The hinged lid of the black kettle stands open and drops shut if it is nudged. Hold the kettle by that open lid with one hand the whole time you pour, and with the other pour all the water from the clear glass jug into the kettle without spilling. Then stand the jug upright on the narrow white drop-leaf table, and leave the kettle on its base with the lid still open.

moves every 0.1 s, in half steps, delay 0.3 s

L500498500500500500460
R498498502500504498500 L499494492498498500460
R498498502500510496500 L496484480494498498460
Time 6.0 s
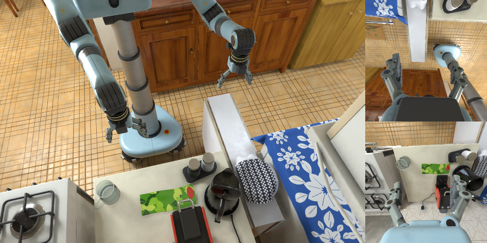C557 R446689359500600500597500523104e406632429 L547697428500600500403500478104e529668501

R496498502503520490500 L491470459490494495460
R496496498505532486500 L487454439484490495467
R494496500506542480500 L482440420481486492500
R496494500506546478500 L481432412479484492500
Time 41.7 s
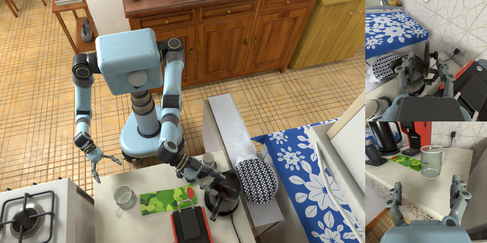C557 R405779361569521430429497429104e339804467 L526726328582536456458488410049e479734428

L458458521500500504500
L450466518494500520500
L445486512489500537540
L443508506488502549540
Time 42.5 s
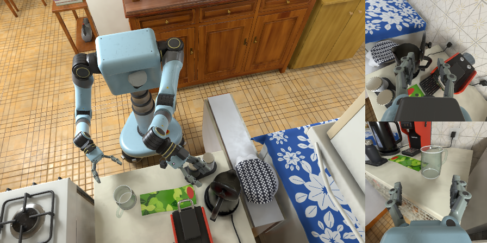C557 R405779361569520430429497429104e339804467 L509720334570554452462471412066e473732428

L430544494498504556500
L428548494500504556500
L426554496500504556500
L428558496502504556500
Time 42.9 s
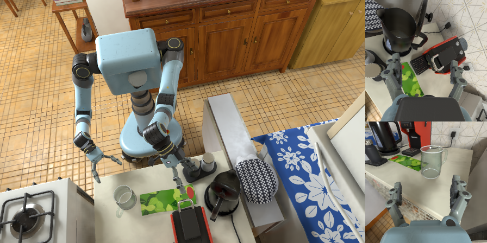C557 R405779361569520430429497429104e339803467 L496728332545573448474454415103e474731428

L426562498504504556500
L428564500506502557500
L428566500508500557500
L430566502508500557500
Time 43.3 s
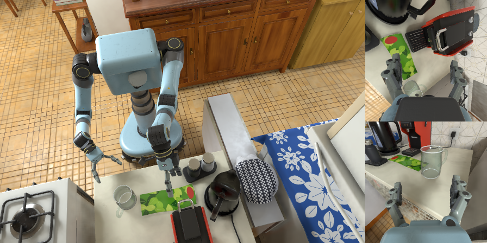C557 R405779361569520430429497429104e339803467 L481739331513584447491448415103e475735428

L429566506508500557500
L433562511510498557500
L435558511510496555500
L439552515510496555500
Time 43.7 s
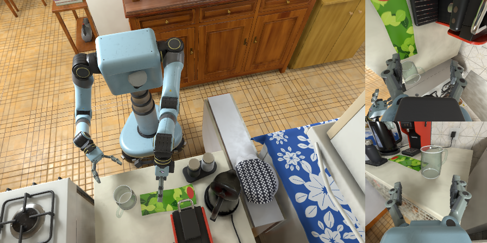C557 R405779361569521430429497429104e339803467 L466752332480585451511452413104e477743430

L442548517510496555500
L446542520512494555500
L450538522514494555500
L454532522514494555500
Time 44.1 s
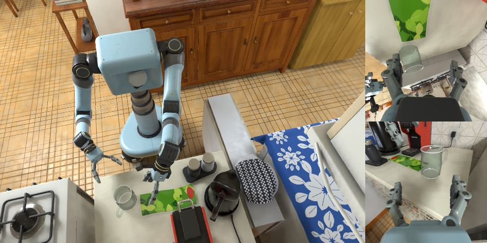C557 R405779361569521430429497429104e339803467 L453763334450575456528466410104e478754433

L462526523512494553500
L472520520511494543500
L483512517508496529500
L491504509503498514500
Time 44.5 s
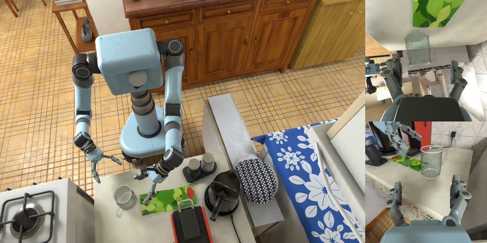C557 R405779361569521430429497429104e339803467 L443770338427555459541488410103e479765438

hold
L500500500
hold
hold
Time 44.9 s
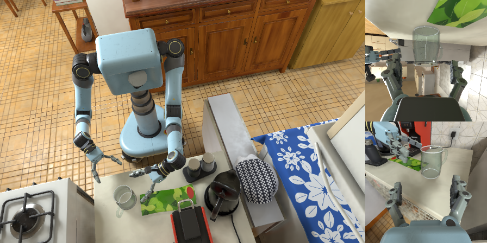C557 R405779361569520430429497429104e339803467 L439772341420543459545499411103e479769441

hold
R500500500
L500500500
R500500500
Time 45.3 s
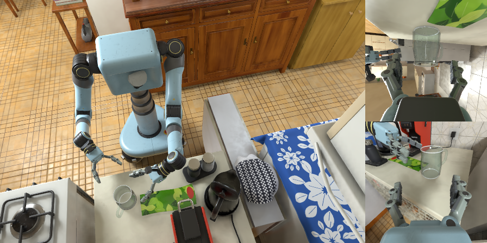C557 R405779361569520430429497429104e339803467 L440772341420543459545499410104e479769441

hold
hold
L494506496
L485518491
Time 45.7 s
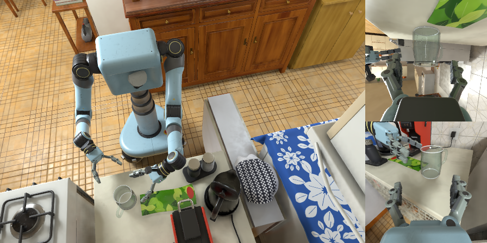C557 R405779361569520430429497429104e339804467 L440773341420543459545499410104e479769441

L467530485502498502500
L455538480
L452536476
L454532476500498500500
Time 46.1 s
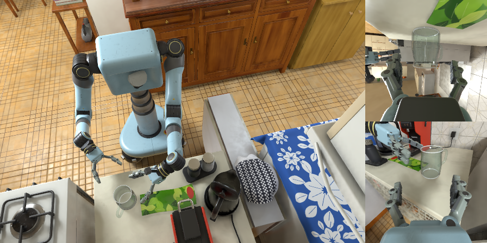C557 R405779361569520430429497429104e339804467 L437775339419543460545499410103e477768440

L461524481
L467518485
L477512488
L483508491
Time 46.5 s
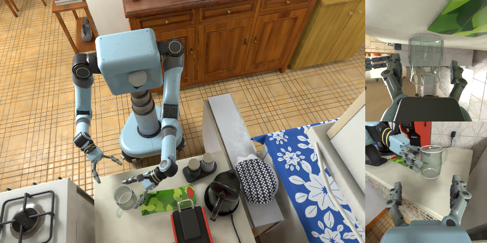C557 R405779361569520430429497429104e339804467 L428782334419543459545501411103e474763437

L486504495
L490502495
hold
hold
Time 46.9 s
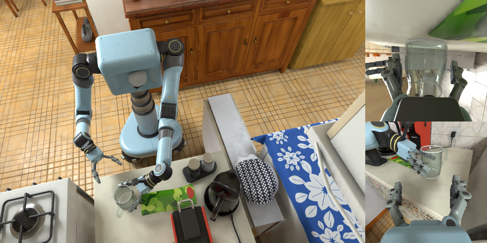C557 R405779361569520430429497429104e339804467 L423785332420543459546500411103e473758435

hold
L500498500500500500460
L500498500500500500460
L500498500500500500460
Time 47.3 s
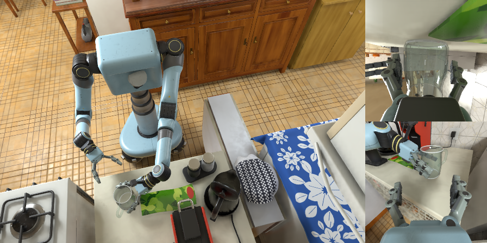C557 R405779361569520430429497429104e339804467 L422785332420543459546500411104e473757435

L500498502500500500464
hold
hold
L500494500
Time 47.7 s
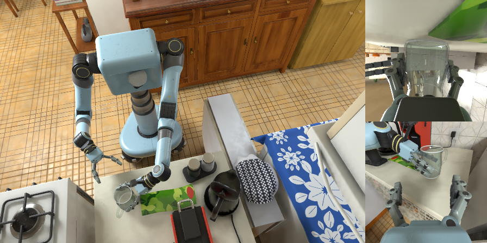C557 R405779361569520430429497429104e339804467 L422785332420543459546500411088e473757435

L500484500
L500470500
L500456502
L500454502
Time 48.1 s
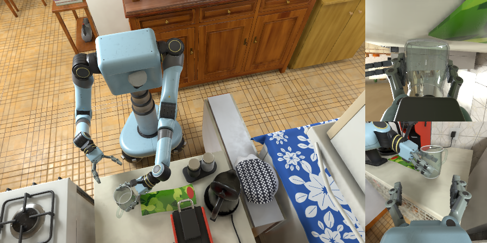C557 R405779361569520430429497429104e339804467 L422785332420543459546501411088e472757435

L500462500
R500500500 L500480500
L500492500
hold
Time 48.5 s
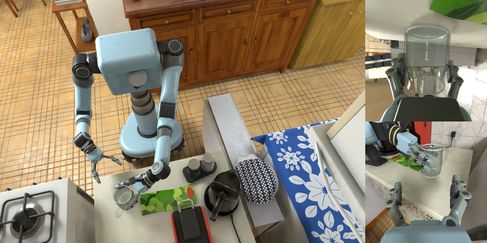C557 R405779361569520430429497429104e339803467 L422777332420543459546500411089e472757435

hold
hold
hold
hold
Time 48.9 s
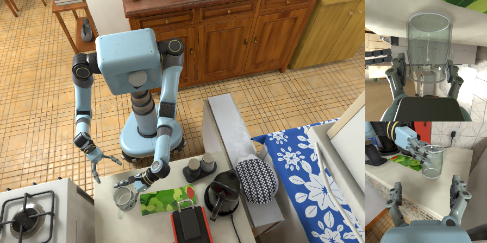C557 R405779361569520430429497429104e339804467 L422775332420543459546500411089e472757435

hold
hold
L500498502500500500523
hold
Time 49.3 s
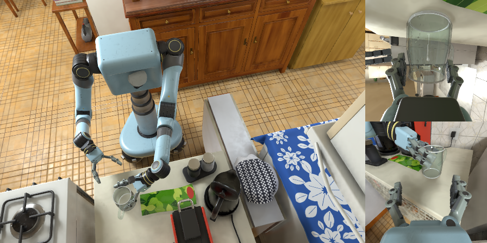C557 R405779361569520430429497429104e339804467 L422775332420543459546500411084e472757435

hold
hold
hold
L500506498
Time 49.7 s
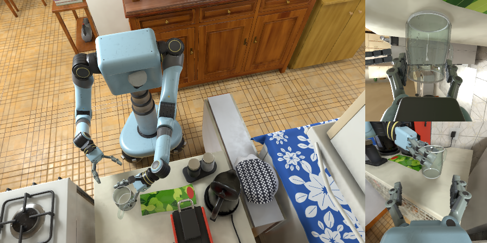C557 R405779361569520430429497429104e339804467 L422775332420543459546500411096e472757435

L500514496498498500500
L502528496
L500540496500498500500
L502540498500498500500
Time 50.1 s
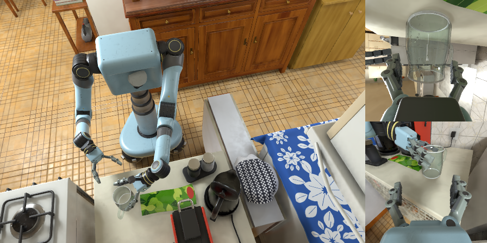C557 R405779361569520430429497429104e339804467 L422776331420543459546501411104e472757435

L500530500
L500518502
hold
hold
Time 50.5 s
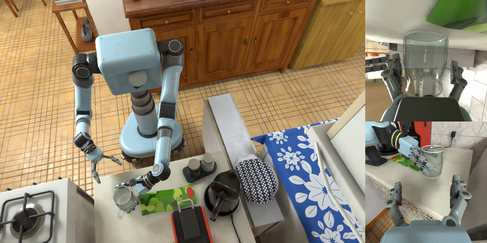C557 R405779361569521430429497429104e339804467 L423783331420543457547500412104e472757435

L500498500500500500460
L500498500500500500460
L500498500500500500460
L500500502500500500468
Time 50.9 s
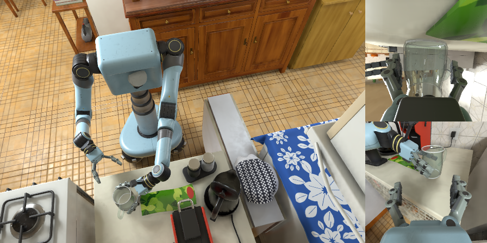C557 R405779361569520430429497429104e339804467 L422785331420543457547500412104e472757435

hold
hold
L500500500
L500492500
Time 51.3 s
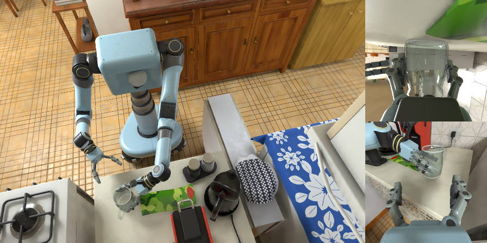C557 R405779361569520430429497429104e339804467 L422785331420542457547500412087e472757435

L500484500
L500466500
L500454500
L500454500
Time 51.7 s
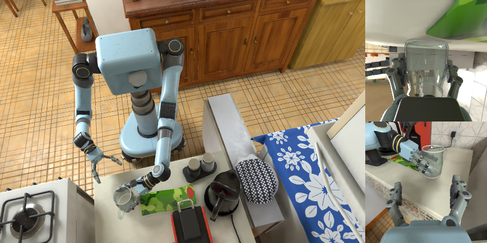C557 R405779361569521430429497429104e339804467 L423785331420543457547500412087e472757435

L500464502
L500478502
L500490502
hold
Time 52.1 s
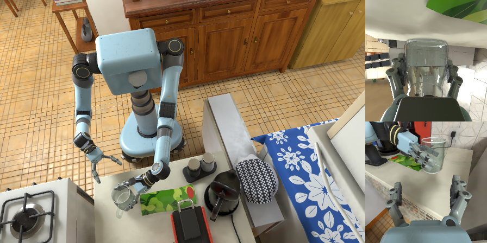C557 R405779361569520430429497429104e339804467 L422777330420543457547500412087e472756435

hold
L506490504
L511482513
L524478528500504500500
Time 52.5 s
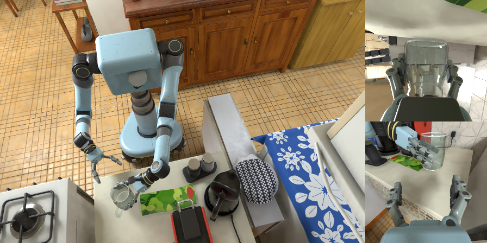C557 R405779361569520430429497429104e339804467 L422775331420543457547500412087e472756435

L536478547500506500500
L555480565500510500500
L566482581500512500500
L573486590500514502500
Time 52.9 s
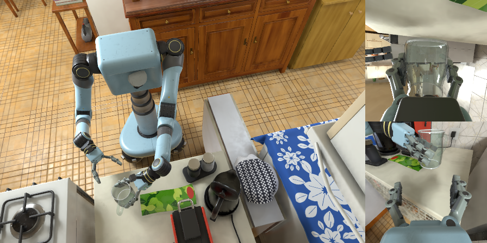C557 R405779361569520430429497429104e339803467 L426772334420543458546500411087e472763438

L575488594500514502500
L575492594500514500500
L575496594502516500500
L575498596502516500500
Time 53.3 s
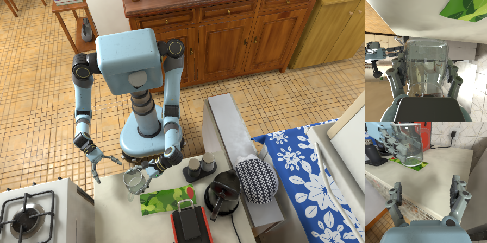C557 R405779361569520431429497429104e339803467 L440769351417543463540500408087e479776446

L575500596502516500500
L574502598500516500500
L574506598500516502500
L577510596500516502500
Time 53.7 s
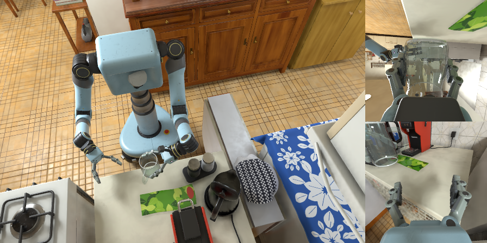C557 R405779361569520431429497429104e339803467 L455768370415543471532500405087e491785455

L577512596500516502500
L577514592500514500500
L581518591502512500500
L585520587
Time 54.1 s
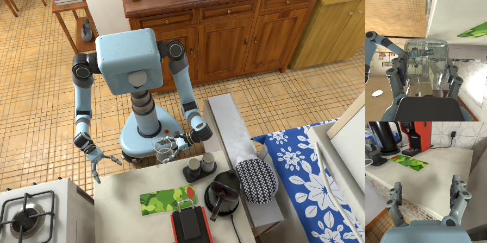C557 R405779361569520431429497429104e339803467 L470770389412543480522499403087e508791467

L590522581500504502500
L592524576
L597524570500498500500
L601524564502494500500
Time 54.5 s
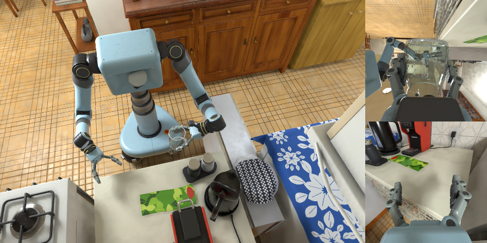C557 R405779361569520431430497429104e339803467 L487774407411543485517500401087e529790486

L604524558500490500500
L606524555500488500500
L606524553500488500500
L606526549500486500500
